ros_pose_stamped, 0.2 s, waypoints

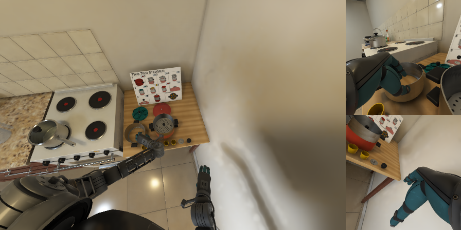R 267 -132 977, 16 -15 -98, 97 20 13, 96, tips 15 -12 123, 21 106 124, 4 106 125, -13 107 122. L 362 343 886, 40 43 -81, 26 -90 -35, 26, tips 15 -26 124, 21 -68 125, 4 -68 125, -12 -68 121. Base. Head 25 63. Camera 217 27 1740, 41 19 -89, 43 -90 0
right_pose: {position: {x: 0.2670, y: -0.1316, z: 0.9774}, orientation: {x: 0.631, y: 0.768, z: -0.006, w: 0.110}}
right_gripper: {position: 0.0960}
right_thumb: {thumb_x: 0.0150, thumb_y: -0.0120, thumb_z: 0.1231}
right_index: {index_x: 0.0211, index_y: 0.1057, index_z: 0.1242}
right_middle: {middle_x: 0.0040, middle_y: 0.1064, middle_z: 0.1253}
right_ring: {ring_x: -0.0125, ring_y: 0.1067, ring_z: 0.1216}
left_pose: {position: {x: 0.3624, y: 0.3428, z: 0.8860}, orientation: {x: -0.948, y: -0.088, z: -0.228, w: 0.204}}
left_gripper: {position: 0.0264}
left_thumb: {thumb_x: 0.0155, thumb_y: -0.0263, thumb_z: 0.1243}
left_index: {index_x: 0.0208, index_y: -0.0676, index_z: 0.1250}
left_middle: {middle_x: 0.0040, middle_y: -0.0677, middle_z: 0.1248}
left_ring: {ring_x: -0.0123, ring_y: -0.0679, ring_z: 0.1212}
base: {forward: 0.0000, left: 0.0000, turn_left: 0.000}
head: {pan: 0.441, tilt: 1.100}

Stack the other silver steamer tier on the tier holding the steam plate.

right_index: {index_x: 0.0211, index_y: 0.1056, index_z: 0.1243}
right_ring: {ring_x: -0.0126, ring_y: 0.1067, ring_z: 0.1216}
left_pose: {position: {x: 0.3624, y: 0.3427, z: 0.8709}, orientation: {x: -0.949, y: -0.089, z: -0.226, w: 0.199}}
left_gripper: {position: 0.0231}
left_thumb: {thumb_x: 0.0155, thumb_y: -0.0323, thumb_z: 0.1233}
left_index: {index_x: 0.0208, index_y: -0.0656, index_z: 0.1250}
left_middle: {middle_x: 0.0040, middle_y: -0.0667, middle_z: 0.1248}
left_ring: {ring_x: -0.0123, ring_y: -0.0668, ring_z: 0.1212}
